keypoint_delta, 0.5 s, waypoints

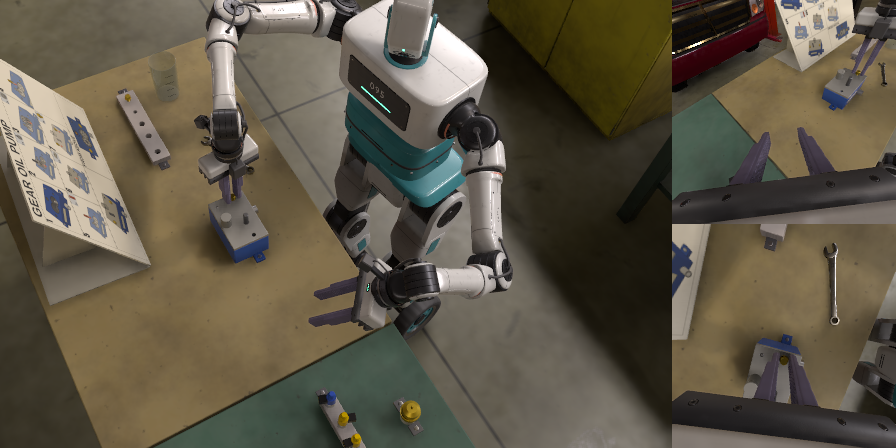R -154 1503 1012, -1 100 0, 79 0 61, 18. L 52 1410 679, -69 71 11, 16 0 99, 50. Base. Camera 2564, 5 85 53, 100 -6 0

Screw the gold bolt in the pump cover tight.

R500500500518499487482499512 L500500500
